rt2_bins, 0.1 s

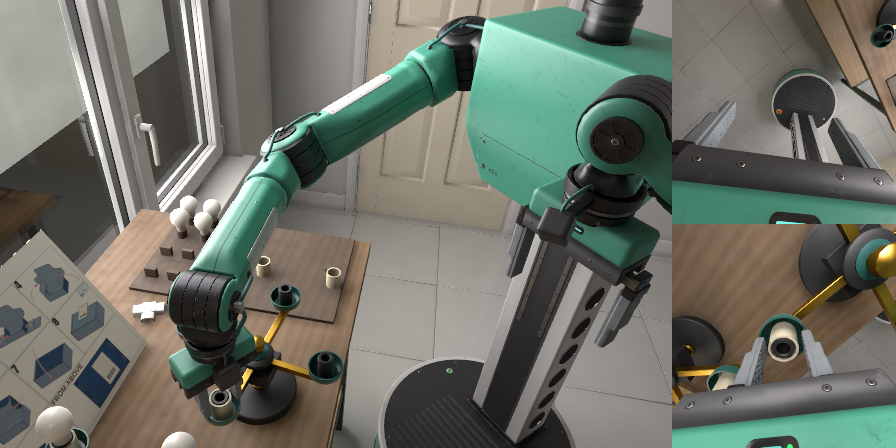R 720 -18 150, 0 0 -100, -99 -13 0, 42. L 411 254 443, 0 0 -100, 0 -100 0, 110. Base. Camera 850 454 840, -45 -66 -60, -84 54 4

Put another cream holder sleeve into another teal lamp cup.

0 128 128 130 128 128 128 159 128 128 128 128 128 128 0 128 128 128
